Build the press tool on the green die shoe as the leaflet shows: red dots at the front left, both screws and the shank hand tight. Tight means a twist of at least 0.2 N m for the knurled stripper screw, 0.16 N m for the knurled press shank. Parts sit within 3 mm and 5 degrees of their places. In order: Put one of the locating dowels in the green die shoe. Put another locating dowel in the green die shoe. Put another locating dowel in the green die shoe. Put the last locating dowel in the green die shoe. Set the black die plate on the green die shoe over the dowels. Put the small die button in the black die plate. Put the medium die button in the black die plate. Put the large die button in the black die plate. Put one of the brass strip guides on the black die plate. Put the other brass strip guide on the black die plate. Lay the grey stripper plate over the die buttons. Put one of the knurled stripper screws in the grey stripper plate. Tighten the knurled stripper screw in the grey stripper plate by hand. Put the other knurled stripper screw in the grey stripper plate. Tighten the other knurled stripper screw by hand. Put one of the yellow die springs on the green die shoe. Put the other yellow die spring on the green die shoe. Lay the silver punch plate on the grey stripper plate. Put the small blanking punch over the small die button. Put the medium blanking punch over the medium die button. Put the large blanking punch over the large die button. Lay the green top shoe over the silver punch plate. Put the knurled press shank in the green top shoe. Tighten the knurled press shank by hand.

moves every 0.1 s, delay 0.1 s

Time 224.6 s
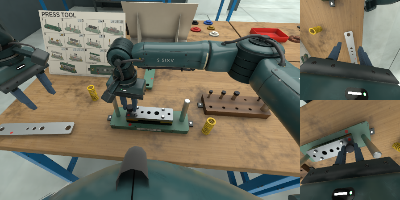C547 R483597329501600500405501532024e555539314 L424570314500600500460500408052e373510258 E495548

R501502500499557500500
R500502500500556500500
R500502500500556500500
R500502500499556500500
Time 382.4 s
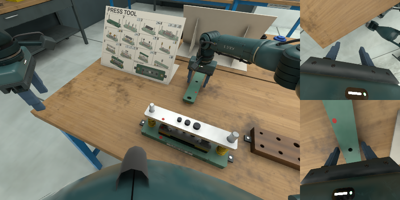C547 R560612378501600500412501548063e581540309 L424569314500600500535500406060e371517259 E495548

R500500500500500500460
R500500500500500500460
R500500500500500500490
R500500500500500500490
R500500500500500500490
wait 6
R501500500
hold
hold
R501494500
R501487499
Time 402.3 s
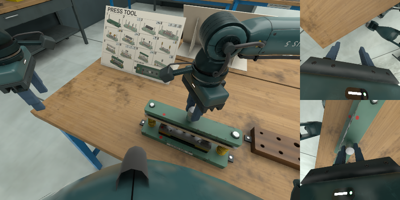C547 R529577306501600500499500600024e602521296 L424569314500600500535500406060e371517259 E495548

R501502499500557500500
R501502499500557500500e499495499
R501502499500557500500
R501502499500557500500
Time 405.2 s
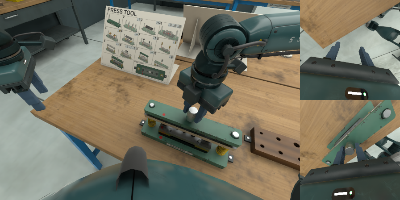C547 R529577306500600500564499423031e602514295 L424569314500600500535500406060e371517259 E495548

R500500500499444500500e501504501
R500500500500444500500
R500500500500444501500
R500500500500445500500
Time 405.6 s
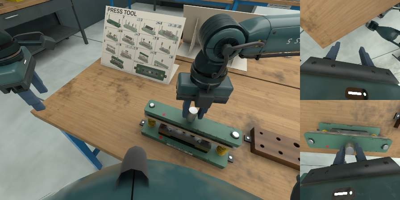C547 R529577306501600499600499506031e602517295 L424569314500600500535500406060e371517259 E495548

R500500501500444500500e500503501
R500500500500443500500
R500500500500444500500
R500500500500444500500
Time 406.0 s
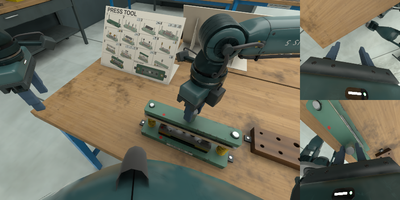C547 R529577306501600499563500578031e602519296 L424569314500600500535500406060e371517259 E495548

R500500500500444500500e502503500
R500500500500445500500
R500500500500444500500
R500500500499444500500
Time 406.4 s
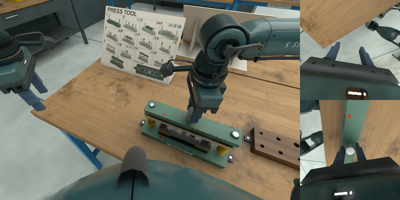C547 R529577306501600500485500599031e603522296 L423569314500600500535500406060e371517259 E495548

R500500500499444500500e499503501
R500500501500444500500
R500500500500444500500
R500501500500445500500
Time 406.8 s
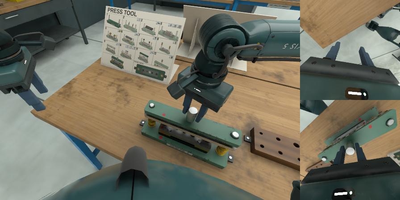C547 R529578306501600499416501555031e603524297 L424570314500600500535500406060e371517259 E495548

R500500500500444500500e500502500
R500500500500444500500
R500500500500444500500
R500500500500445500500
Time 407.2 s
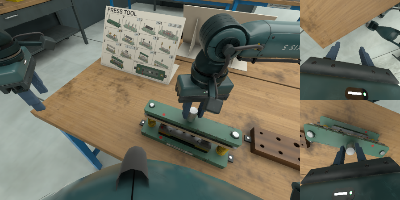C547 R529577306500600500403500475031e603525297 L423569314500600500535500406060e371517259 E495548

R500500500500450500500e500501500
R500500500500469500500
R500500500500489500500
hold
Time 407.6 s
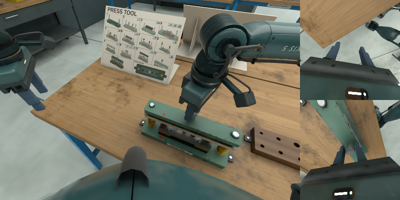C547 R529577306500600500432500427031e603526297 L423569314500600500535500406060e371517259 E495548

hold
R500500500500500500469
hold
hold
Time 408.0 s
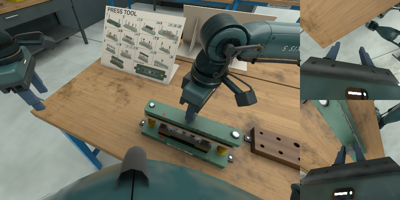C547 R529577306500600500433500425025e603526297 L424569314500600500535500406060e371517259 E495548

hold
R500500500500504500500
R500500500500523500500
R500500500500543500500
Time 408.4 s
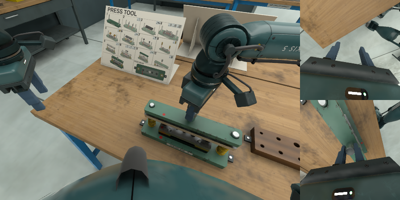C547 R529577306500600500424500436024e603526297 L424569314500600500535500406060e371517259 E495548

R500500500500553500500
R500500500500555500500e501493499
R500500500500556500500
R500500500500556500500
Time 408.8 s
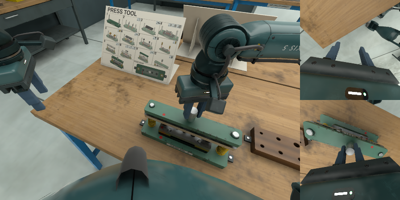C547 R529578306501600500401501510024e603524297 L424569314500600500535500406060e371517259 E495548

R501500500500556500500
R501500500500556500500e500495499
R501500500500556500500
R501500500500556500500
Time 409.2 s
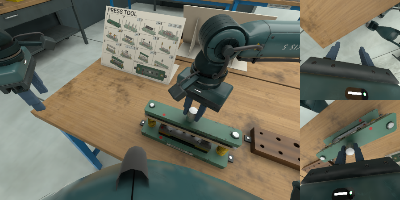C547 R529578306501600500441501581024e603523297 L424570314500600500535500406060e371517259 E495548

R501500500500556500500e501493498
R501500500500556500500
R502500500500556500500
R502500499500557500500
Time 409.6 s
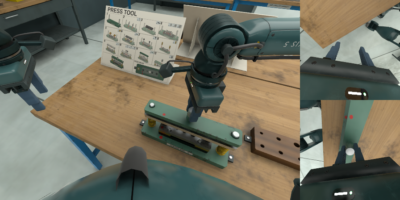C547 R529577306501600499520501598024e602520296 L424569314500600500535500406060e371517259 E495548

R502500499500556500500
R502500499500556500500e500493498
R502500499500557500500
R501500499500556500500
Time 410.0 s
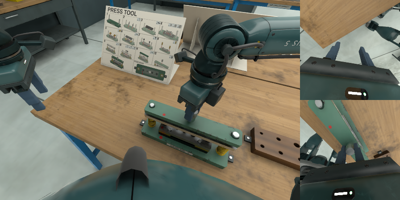C547 R529578306500600499586500551024e602518296 L424569314500600500535500406060e371517259 E495548

R501500499500556500500
R501500498500556500500e500493498
R501500498500556500500
R501500499500556500500
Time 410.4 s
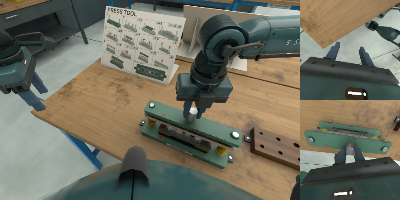C547 R529578306500600500595500470024e602516295 L424570314500600500535500406060e371517259 E495548

R501500499500556500500e499493498
R501500499500556500500
R501500499500555500500
R501499499499550500500
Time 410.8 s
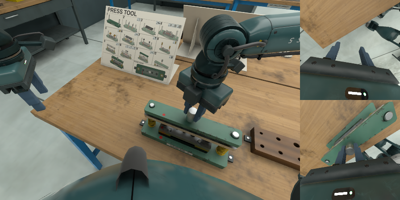C547 R529578306500600500543500409024e602514294 L424569314500600500535500406060e371517259 E495548

R500499499499531500500
R500499499500511499500
hold
hold
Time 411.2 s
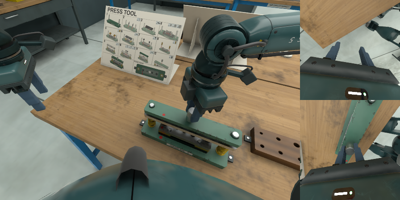C547 R529578306500600500516500401024e602513294 L423569314500600500535500406060e371517259 E495548

R501499499499500500510
R500499499499500500507
R500500500
hold
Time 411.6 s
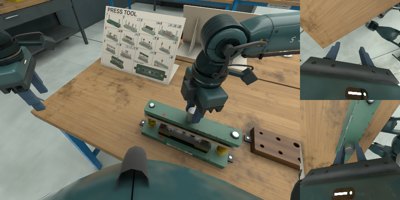C547 R529577306500600499516499401031e602513294 L423569314500600500535500406060e371517259 E495548

R500500501500496499500
R500500500500478500500e499499500
R500500500500457500500
R500500500500447500500
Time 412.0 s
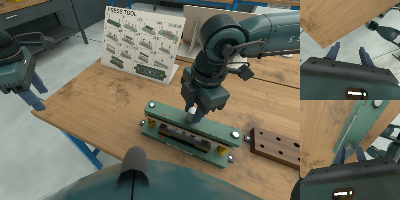C547 R529577306500600499547499412031e602513295 L424569314500600500535500406060e371517259 E495548

R500500500500445500500
R500500500500445500500e501504501
R500500500500444500500
R500500500500444500500
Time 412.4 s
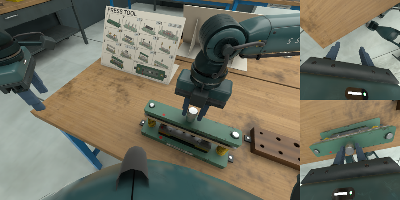C547 R529577306501600499597499474031e602516295 L424569314500600500535500406060e371517259 E495548

R500500500500444500500
R500500500500444500500e502503500
R500500500500444500500
R500500500499444500500
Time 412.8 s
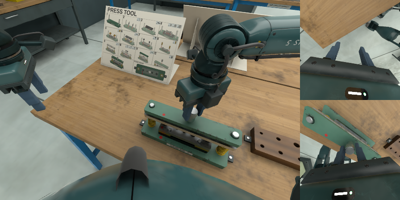C547 R529577306501600500584500554031e602518296 L423569314500600500535500406060e371517259 E495548

R500500500499444500500
R500500501500444501500e500503500
R500500500500444500500
R500500500500443500500
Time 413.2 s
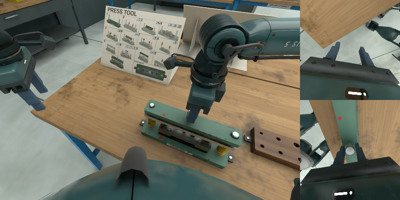C547 R529577306501600499516500599031e602520296 L423569314500600500535500406060e371517259 E495548

R500500500500444500500
R500500500500445500500
R500500500500444500500e500501500
R500500500500443500500
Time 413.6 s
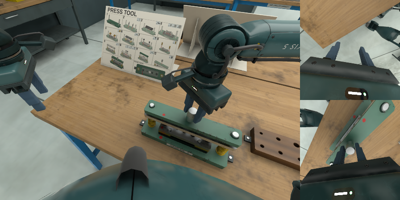C547 R529578306501600500446501584031e602523296 L423569314500600500535500406060e371517259 E495548

R500500500500444500500
R500500500500444500500
R500500500500444500500
R500500500500444500500e500502500
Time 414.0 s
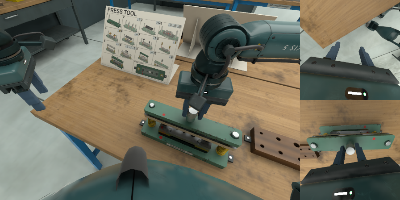C547 R529577306500600500400500506031e603525297 L423569314500600500535500406060e371517259 E495548

R500500500500444500500
R500500500500445500500
R500500500500449500500
R500500500500468499500
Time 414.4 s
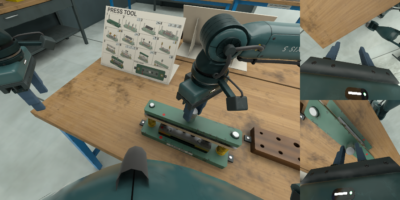C547 R529577306500600500420500439031e603526297 L423569314500600500535500406060e371517259 E495548

hold
hold
hold
R500500500500500500469
hold
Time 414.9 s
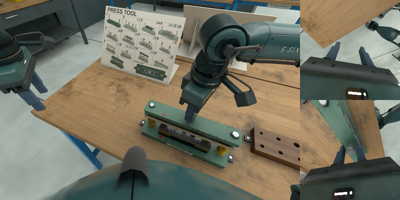C547 R529577306501600500433500426031e603527297 L423569314500600500535500406060e371517259 E495548

hold
hold
R500500500500512500500e502496499
R500500500500534500500
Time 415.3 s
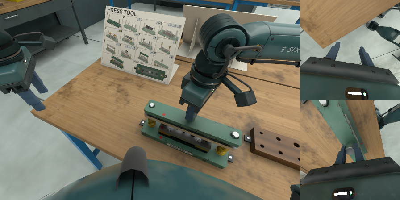C547 R529577306501600500432500427024e603526297 L423569314500600500535500406060e371517259 E495548

R500500500500549500500
R500500500500555500500
R500500500500556500500e501494499
R500500501500556500500
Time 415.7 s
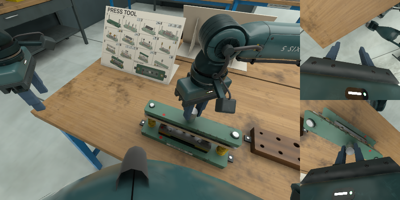C547 R529578306501600499401501490024e602525297 L424569314500600500535500406060e371517259 E495548

R501500501500556500500
R501500500501556500500e502494498
R501500500501556500500
R501500500500556500500
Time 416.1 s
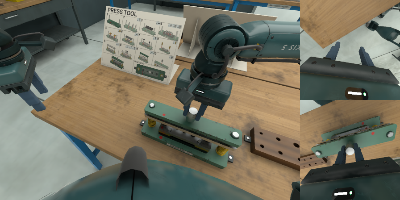C547 R529578306500600499419501559024e603523297 L424570314500600500535500406060e371517259 E495548

R501500500500556500500
R501500500500556500500e501494498
R501500500500555500500
R502500500500556499500
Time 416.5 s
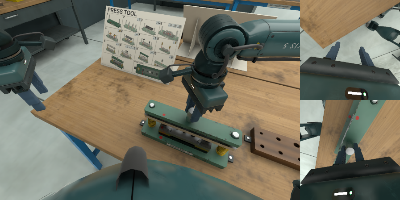C547 R529577306500600499499501600024e603521296 L424569314500600500535500406060e371517259 E495548

R502500499500556499500
R502500499500556499500e499493499
R502500499500556499500
R501500499500556499500
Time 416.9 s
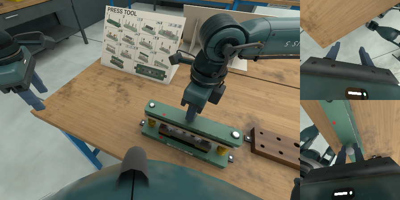C547 R529578306500600499574500568024e603519296 L424569314500600500535500406060e371517259 E495548

R501500499500556499500
R501500499500556499500e499492499
R501500499500556499500
R501500499500556500500
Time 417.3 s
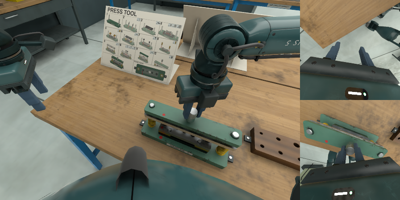C547 R529578306500600500600500491024e602516295 L424569314500600500535500406060e371517259 E495548

R501500499499556500500
R501500499499555500500e499492498
R501499499500556500500
R500499499500555499500
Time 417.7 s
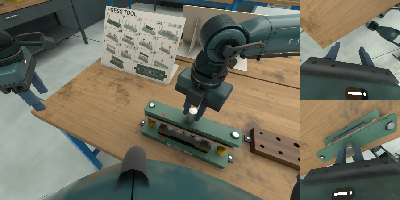C547 R529578306500600500560500420024e602514294 L424570314500600500535500406060e371517259 E495548

R500499499499542500500
R500499499499520500500
R500499499500505500500
hold
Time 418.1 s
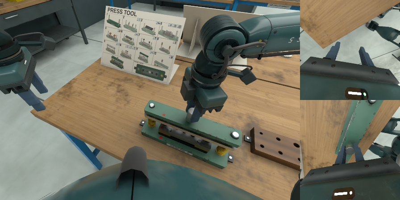C547 R529578306500600499516500401024e602513294 L423570314500600500535500406060e371517259 E495548

hold
R500499499499500500510
R500499499499500500507
hold
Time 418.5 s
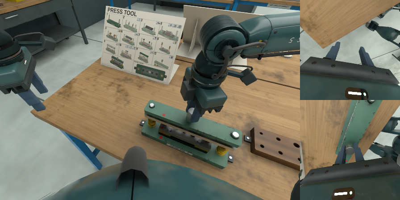C547 R529578306500600499515499401030e602513294 L423570314500600500535500406060e371517259 E495548

hold
R500500501500488500500
R500500500500466500500
R500500500500451500500e500504501
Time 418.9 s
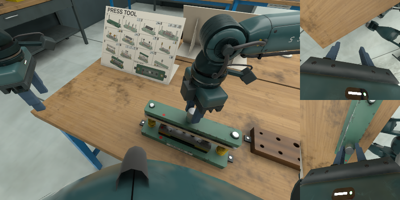C547 R529577306500600499529499404031e602514295 L424570314500600500535500406060e371517259 E495548

R501501500500446500500
R500500500500444500500
R500500500500444500500e500504501
R500500500500444500500
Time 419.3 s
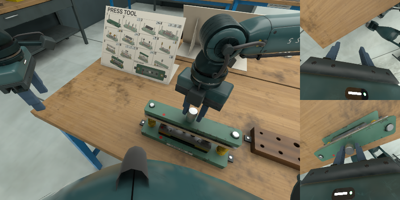C547 R529577306500600499584499446031e602516295 L423569314500600500535500406060e371517259 E495548

R500500500500444500500
R500500500500444501500e501503500
R500500500500444501500
R500500500500444500500
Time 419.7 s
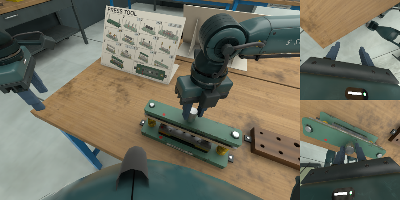C547 R529577306500600499597500526031e602517295 L424569314500600500535500406060e371517259 E495548

R500500500500444500500
R500500501500444500500
R500500500500444500500e499503501
R500500500500444500500
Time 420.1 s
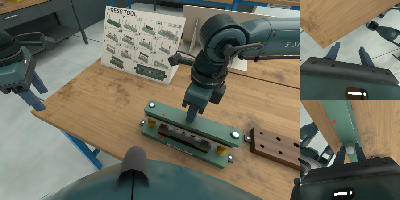C547 R529578306501600499536500593031e603521296 L424569314500600500535500406060e371517259 E495548

R500500500500444500500
R500500500500444500500
R500500500500444500500e501503500
R500500500500444500500
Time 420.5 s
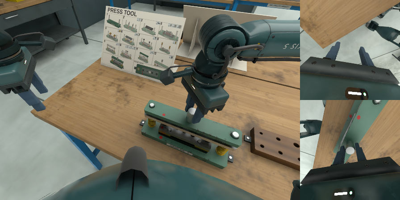C547 R529578306501600500455501589031e603523296 L423569314500600500535500406060e371517259 E495548

R500500500500444500500
R500500500500444500500
R500500500500444500500e501502500
R500500500500444500500
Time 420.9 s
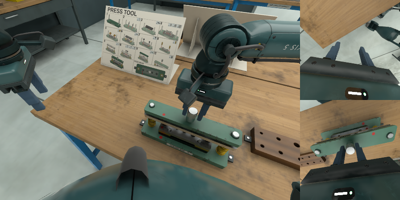C547 R529577306500600500404500527031e603524296 L423569314500600500535500406060e371517259 E495548

R500500500500444500500
R500500500500445500500
R500500500500446500500e498503501
R500500500500458499500
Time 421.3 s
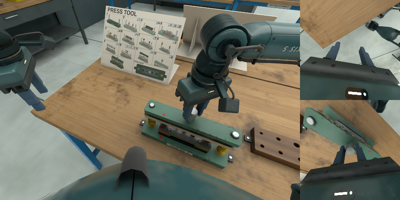C547 R529577306500600500415500447031e603526297 L423569314500600500535500406060e371517259 E495548

R499500500500480500500
R499500500500495500500
hold
hold
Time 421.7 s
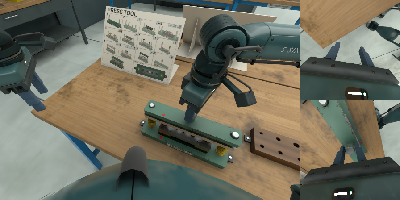C547 R529578306500600499433500425031e603527297 L424570314500600500535500406060e371517259 E495548

R500500500500500500469
hold
hold
hold
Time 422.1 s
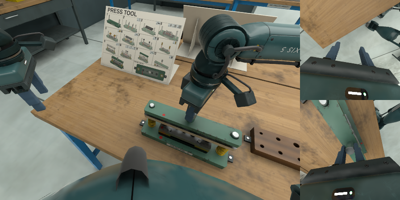C547 R529578306500600499434500425025e603527297 L423570314500600500535500406060e371517259 E495548

R500500500500504500500
R500500500500523500500
R500500500500543500500e500494499
R500500500500553500500
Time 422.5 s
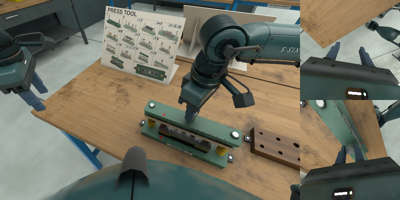C547 R529578306500600499418500443024e603526297 L423570314500600500535500406060e371517259 E495548

R500500500500555500500
R501500500500556500500
R501500500500556500500e500496499
R501500500500556500500
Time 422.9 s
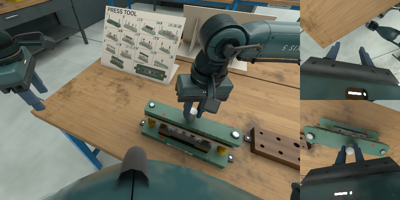C547 R529577306500600499402500521024e603524297 L424569314500600500535500406060e371517259 E495548

R501500500500556500500
R501500500500556500500e498493499
R501500500500556500500
R501500500500556500500
